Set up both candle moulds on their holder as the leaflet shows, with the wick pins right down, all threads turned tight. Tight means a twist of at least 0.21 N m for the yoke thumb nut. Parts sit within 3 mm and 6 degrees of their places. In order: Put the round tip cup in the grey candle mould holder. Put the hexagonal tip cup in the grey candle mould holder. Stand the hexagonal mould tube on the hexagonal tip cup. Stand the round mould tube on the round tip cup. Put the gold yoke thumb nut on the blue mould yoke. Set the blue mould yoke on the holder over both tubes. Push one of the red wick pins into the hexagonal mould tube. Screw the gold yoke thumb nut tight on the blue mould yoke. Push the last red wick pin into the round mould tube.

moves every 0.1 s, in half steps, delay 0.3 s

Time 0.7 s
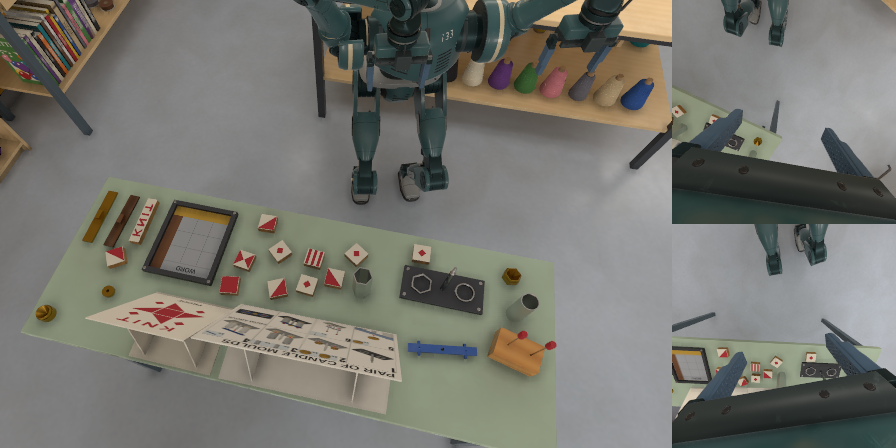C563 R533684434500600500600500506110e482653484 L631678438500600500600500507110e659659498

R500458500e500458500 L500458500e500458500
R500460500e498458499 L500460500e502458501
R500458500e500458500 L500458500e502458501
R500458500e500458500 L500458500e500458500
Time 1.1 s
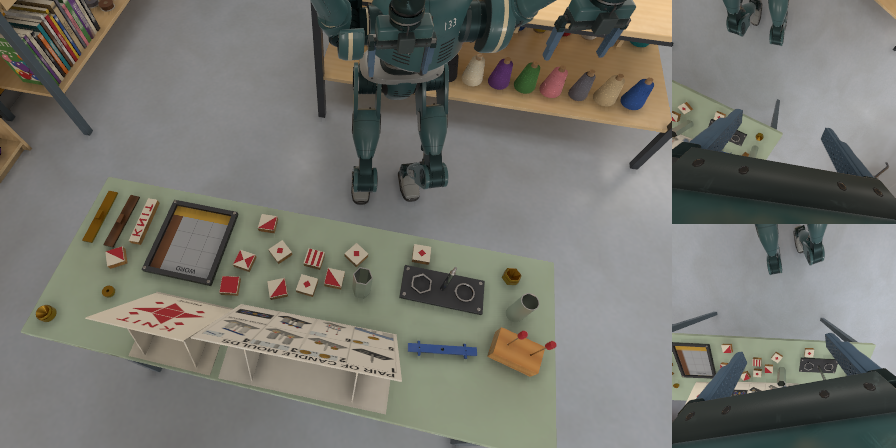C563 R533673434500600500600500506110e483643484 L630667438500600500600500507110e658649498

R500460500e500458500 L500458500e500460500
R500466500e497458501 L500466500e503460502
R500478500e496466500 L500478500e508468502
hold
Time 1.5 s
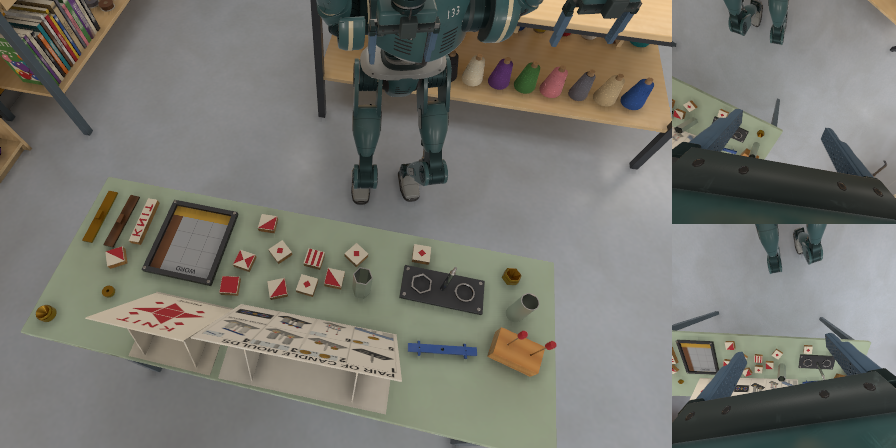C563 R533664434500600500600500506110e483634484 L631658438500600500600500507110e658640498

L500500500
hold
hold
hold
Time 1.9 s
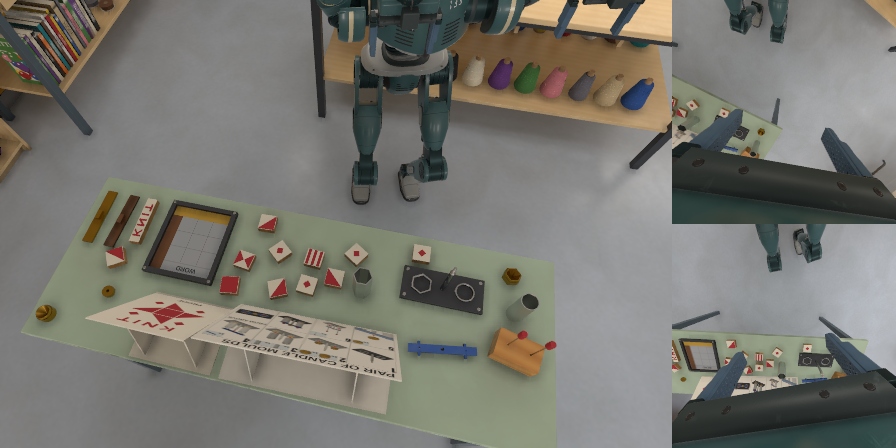C563 R533661434500600500600500506110e482628484 L631654438500600500600500507110e660634498

hold
B502498500
B504494500
B506491500
B509488500
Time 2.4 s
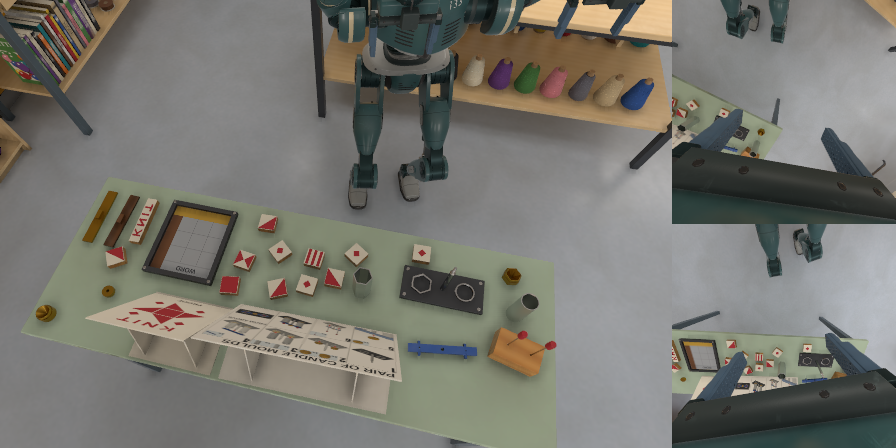C563 R533661434500600500600500506110e482628484 L631654438500600500600500507110e660634498

B511485499
B513482499
B515479499
B517477500
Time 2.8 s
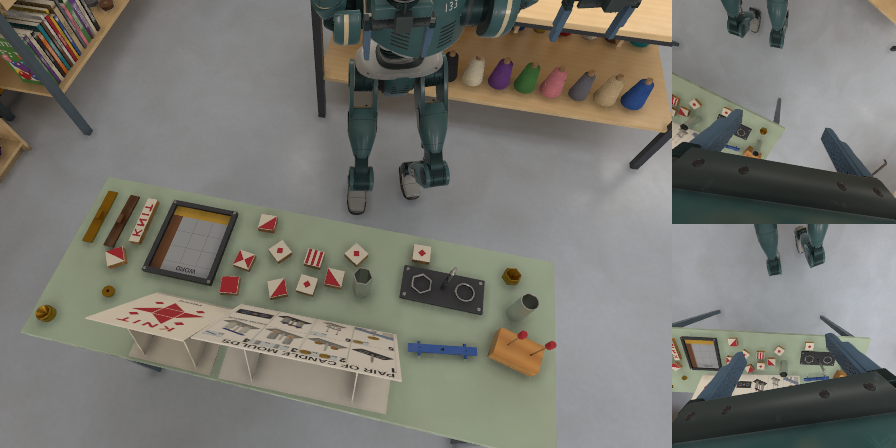C563 R529661431500600500600500506110e479628481 L627654435500600500600500507110e656634496

B518474500
B520472499
B522470499
B523467499
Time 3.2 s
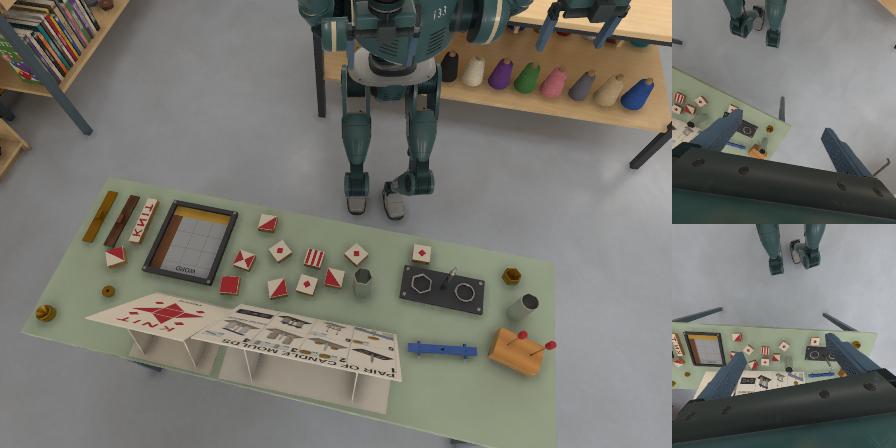C563 R520661423500600500600500505110e470628475 L618654427500600500600500507110e648634489

B524465499
B526464499
B527463499
B527462499
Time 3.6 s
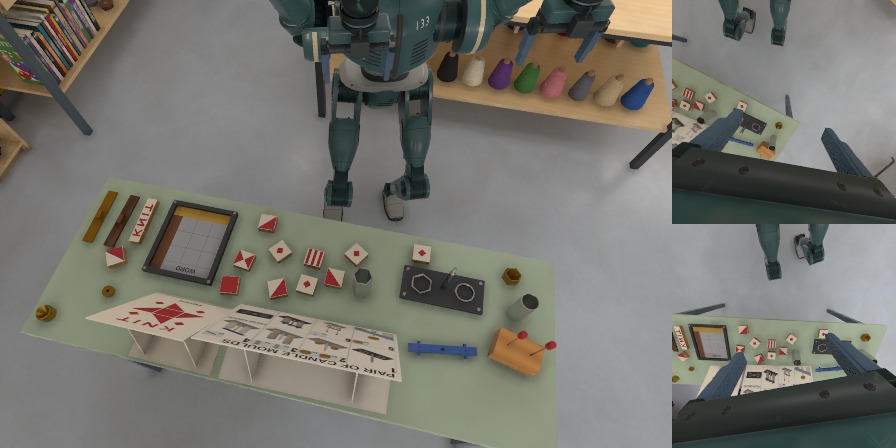C563 R507661413500600500600500505110e458628465 L605654417499600500600501506110e636634479

B528461499
B529460499
B529460499
B528460499
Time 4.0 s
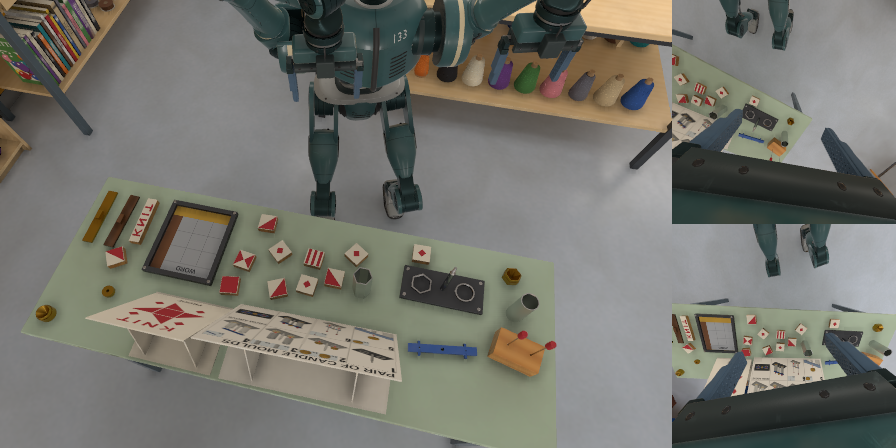C563 R492661401500600500600500505110e443628453 L589654404500600500600500506110e620634466

B528460499
B529460499
B529461499
B528462499
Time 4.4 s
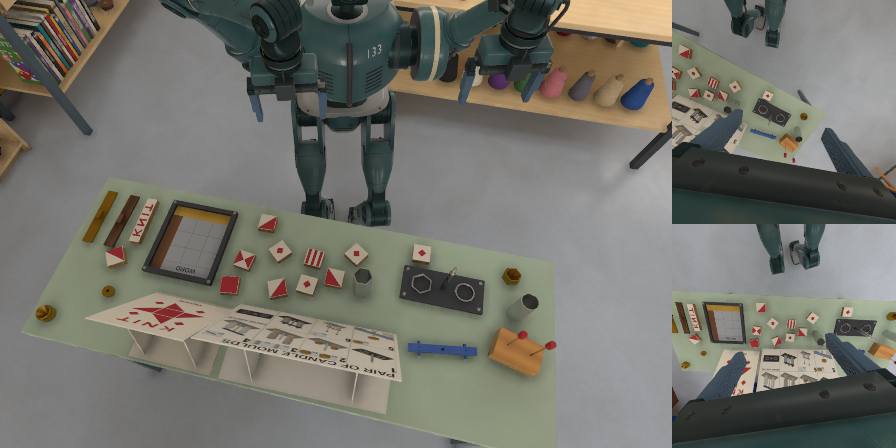C563 R475661388500600500600500505110e426628440 L572654391500600500600500506110e604634453

B526462499
B525464499
B525465499
B524468499
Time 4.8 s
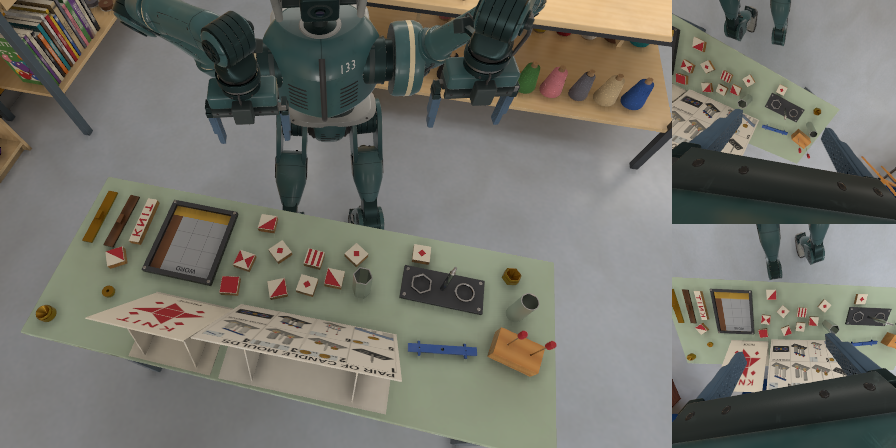C563 R459661375500600500600500504110e410628428 L556654377500600500600500506110e588634439

B522469499
B520472499
B518474499
B517476499
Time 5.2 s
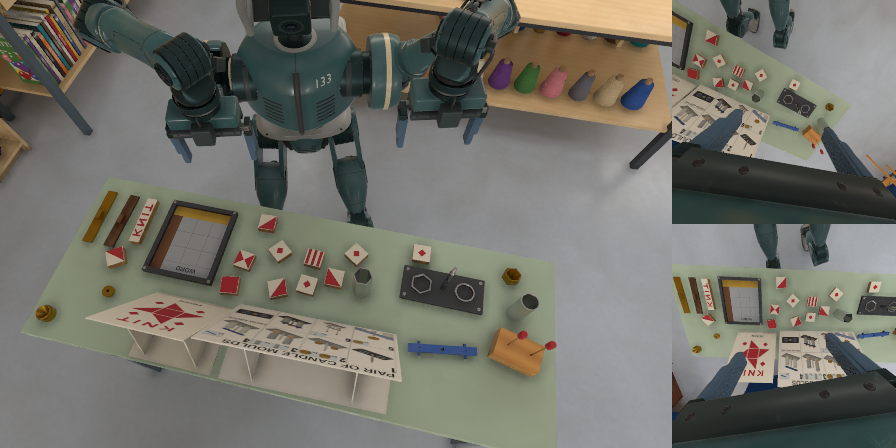C563 R444661364500600500600500504110e395628416 L542654366500600500600500505110e573634428

B515479499
B513482500
B511485500
B509487500
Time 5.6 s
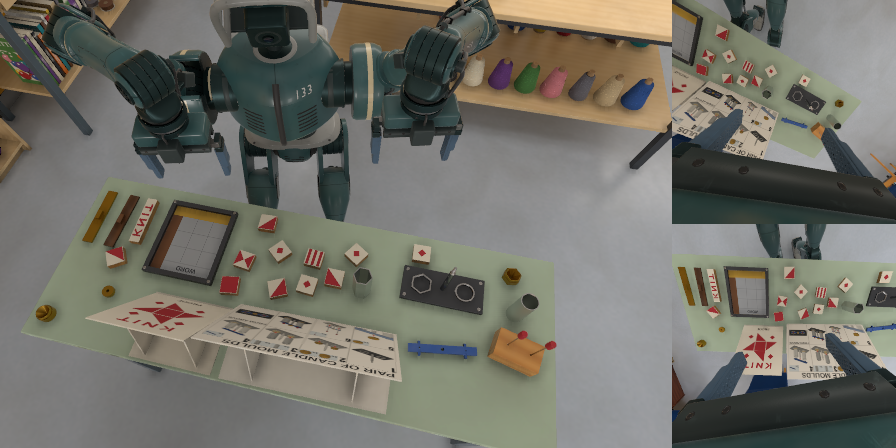C563 R433661356500600500600500504110e384628408 L531654358500600500600500505110e562634419

B507491500
B504494500
B502497500
hold
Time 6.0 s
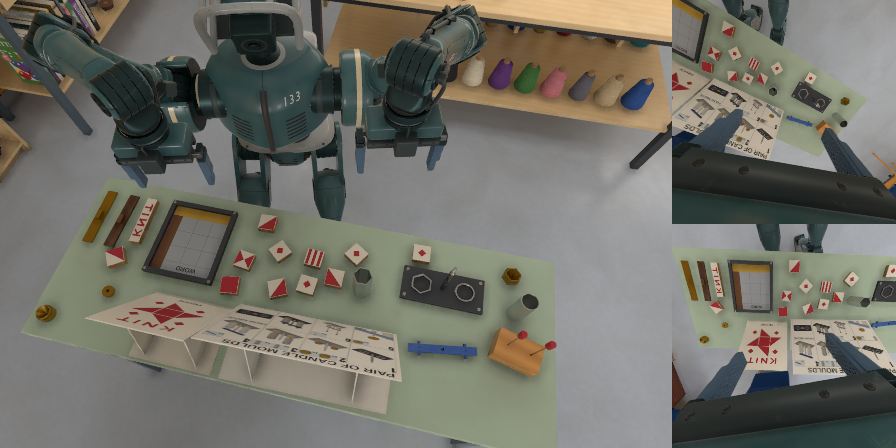C563 R427661351500600500600500504110e378628403 L525654353500600500600500505110e555634414

hold
R465526492500508500460e459520491
R429552484497514501460
R410564480497518498460
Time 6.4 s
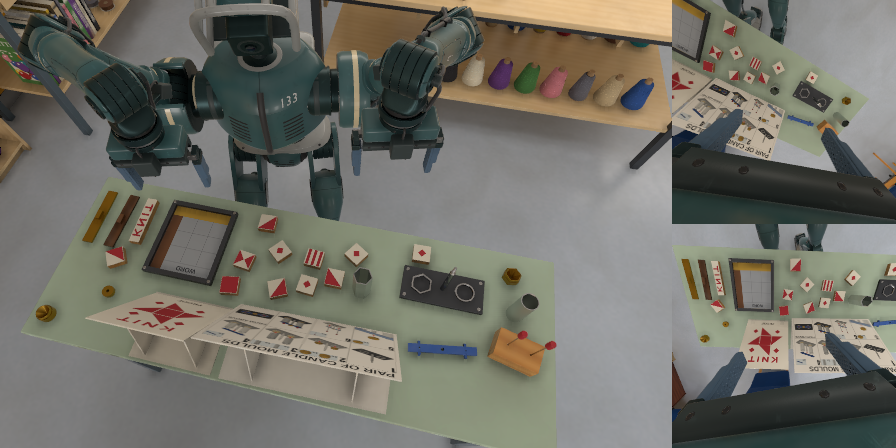C563 R426661351500600500600500504110e376628402 L524654352500600500600500505110e554634412

R412562481497518498460e421546502
R416562483497518501500e427550500
R417564481497518501500e431554501
R417566481497518501500e435558503
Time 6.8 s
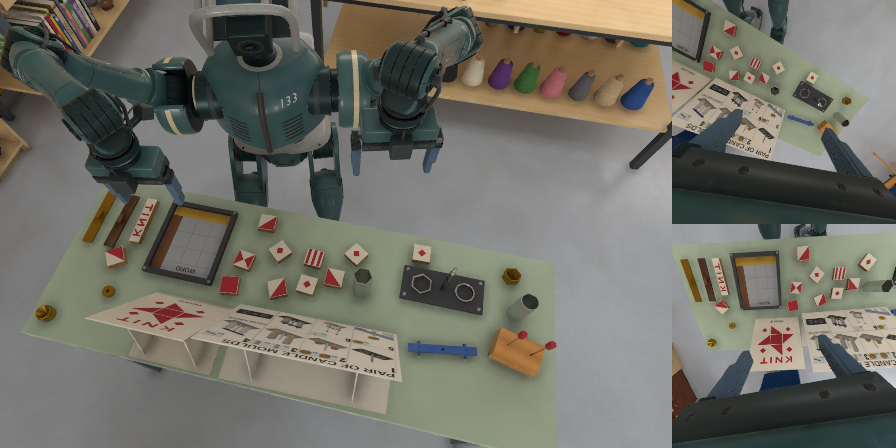C563 R412671347501600498600499493087e364633402 L523654352500600500600500505110e554634412

R417566481497518501500
R417566481496518503500
R418566482496516503500
R418568482497516501500e453562511
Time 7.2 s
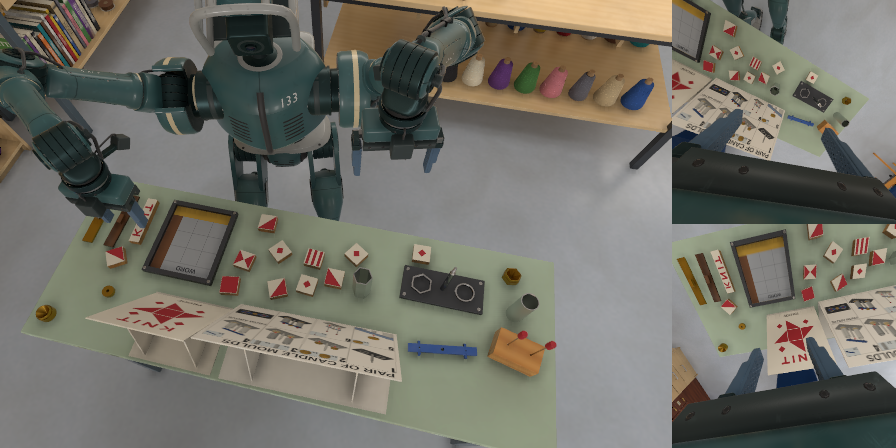C563 R394685344500600496598499480060e349645402 L524654352500600500600500505110e554634412

R418568482497516501500e459560512
R417568481497518501500e464554515
R420568483497518501500e467556514
R420570483497516501500e470556513
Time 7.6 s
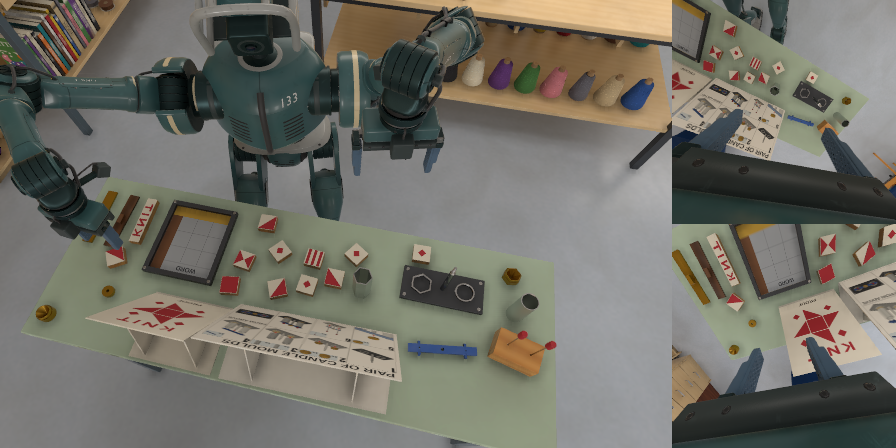C563 R377700340499600494595499468060e338657405 L524654352500600500600500505110e554634412

R418572482496516503500e475554511
R421570481496516503500e480550512
R421570481497518501500e484542512
R423570482499516502500e488542505
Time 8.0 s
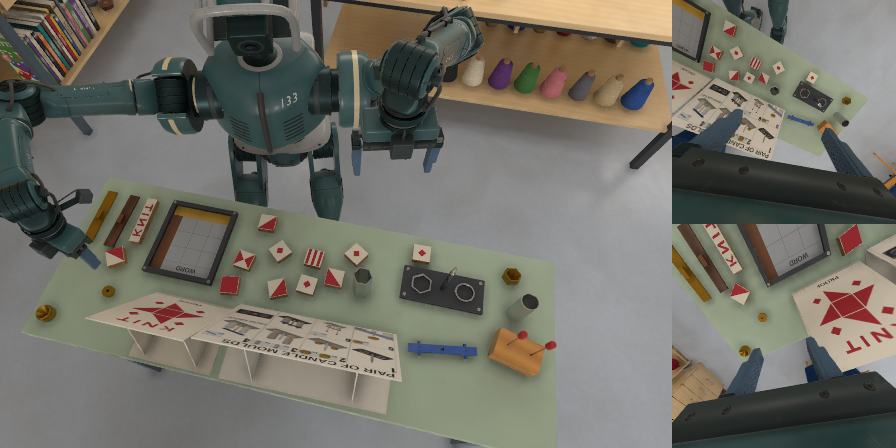C563 R359715336497600493590499457060e331669408 L524654352500600500600500505110e554634412

R422572484498516503500e490538506
R423574482496516503500e494528503
R423574482496516503500
R423574482496516503500
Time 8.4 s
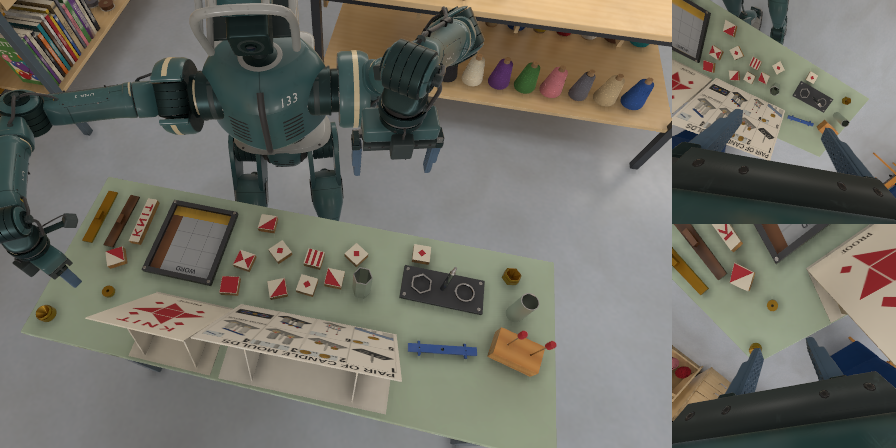C563 R342730333495600492584500446060e328679410 L524654352500600500600500505110e554634412

R425574483497516501500
R425574483497516501500
R426576482498516503500
R427576483496516503500
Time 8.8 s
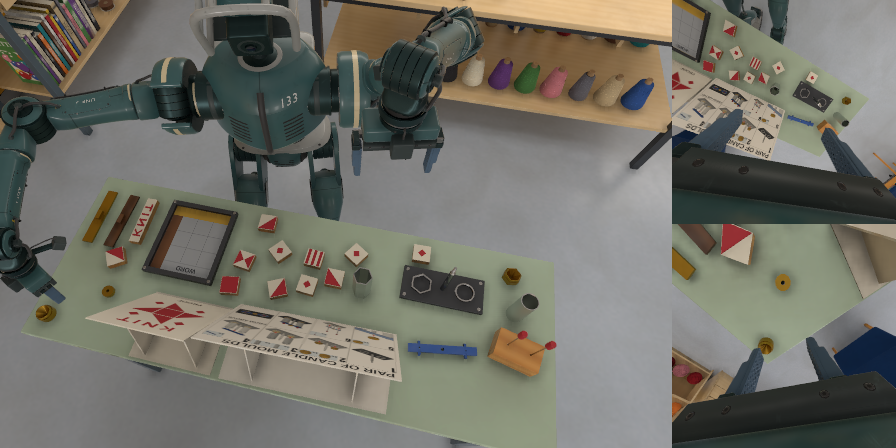C563 R326746329493599491577500436060e327684409 L524654352500600500600500505110e554634412

R432572483497514501500
R457544490497510501500
R487516495
R501498498499500502500
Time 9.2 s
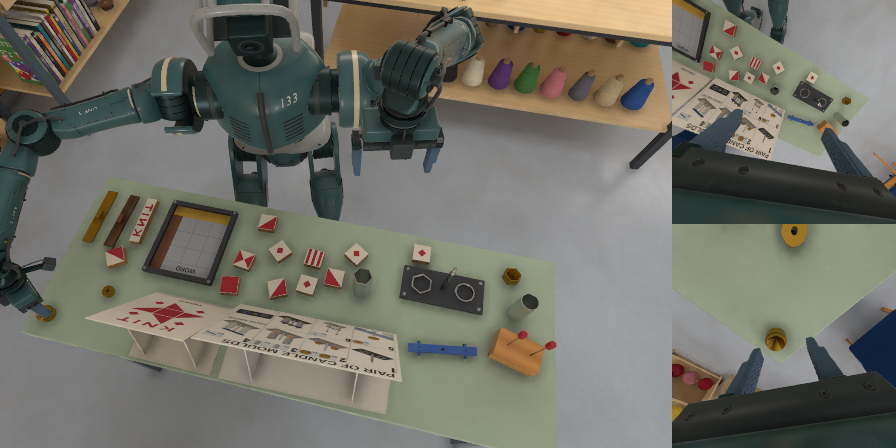C563 R310762326490599491569500428060e329688403 L524654352500600500600500505110e554634412

R501498498
hold
hold
R495524502
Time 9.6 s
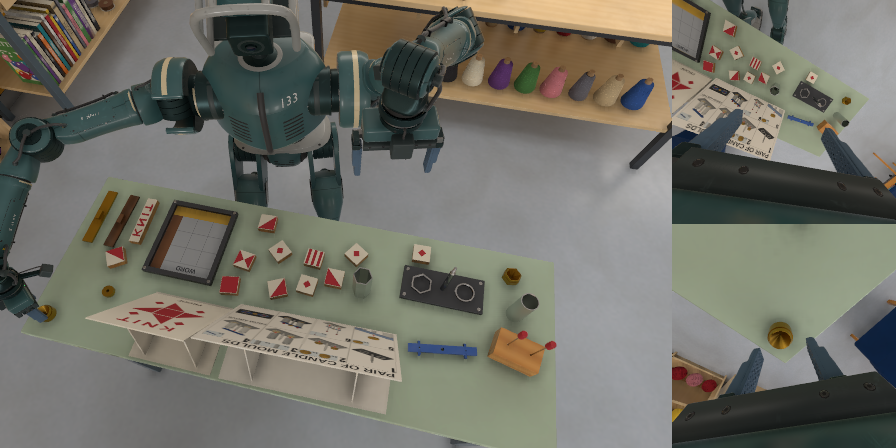C563 R306766326489599491567500426060e330690400 L524654353500600500600500505110e554634412

R491550504501500498500
R491556504
R497546501
R500524500
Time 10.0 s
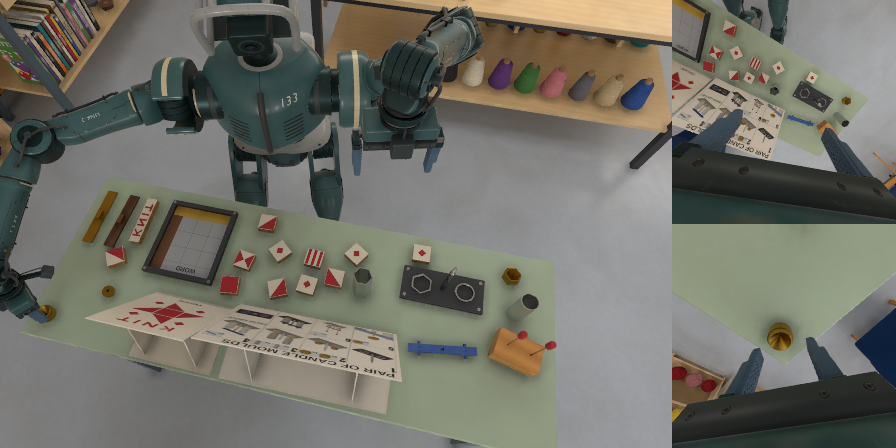C563 R305769326489599491567500426060e330691400 L524654353500600500600500505110e554634412

R500508500
R500500500
R500500500500500500460
R500500500500500500460
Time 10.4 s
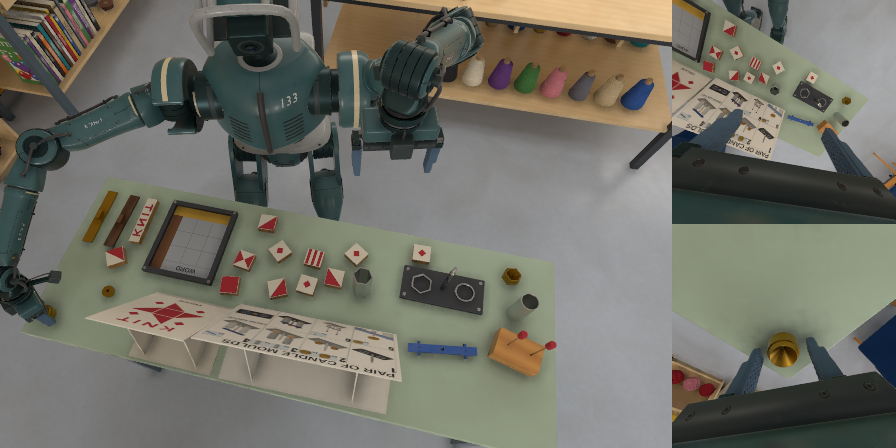C563 R304777326490599491567500426060e332694397 L524654352500600500600500505110e554634412

R500500500500500500460
R500500500500500500460
R500500500500500500460
R500500500500500500490
R500496500500500500490
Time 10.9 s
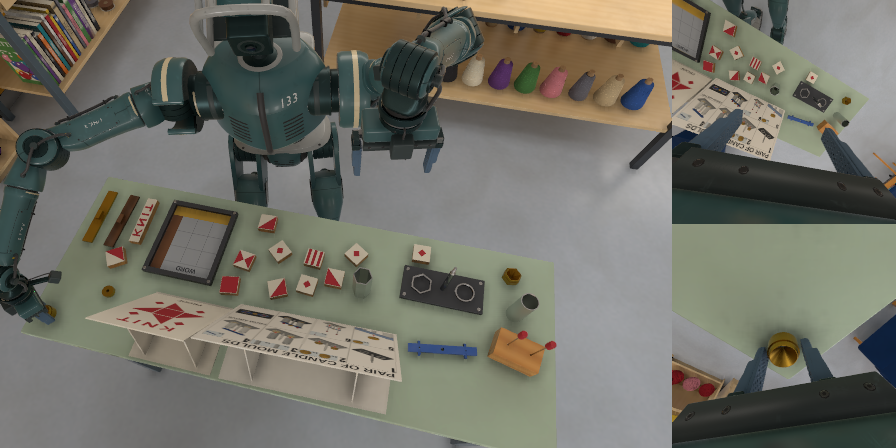C563 R304777326490599491567500426042e332694397 L524654352500600500600500505110e554634412

R500480500500500500490
R500462500
R500452500
R500452500
R500468500
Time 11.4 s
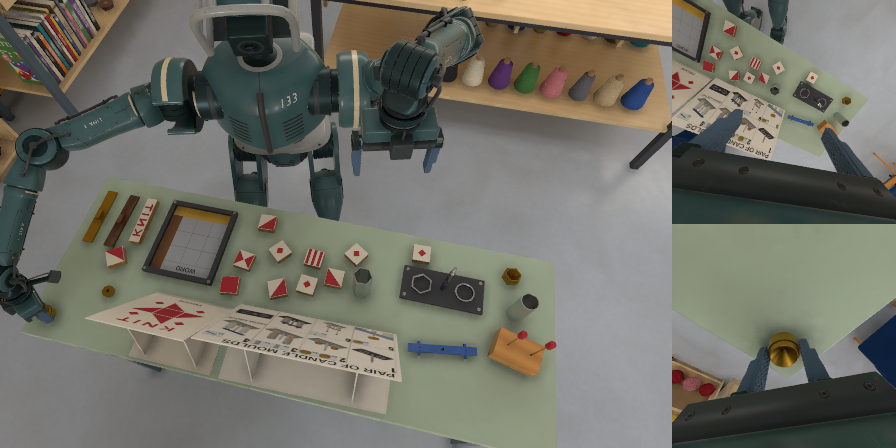C563 R304776326490599491567500426041e332694398 L524654352500600500600500505110e554634412

hold
hold
hold
hold
